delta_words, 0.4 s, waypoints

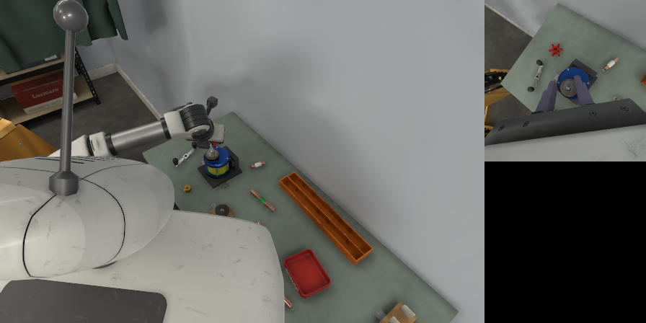R -110 659 691, 6 83 55, 99 1 -12, 35. Camera 826, -1 74 67, 100 1 0

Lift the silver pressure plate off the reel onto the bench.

R down 38 near 1 tipaway 0
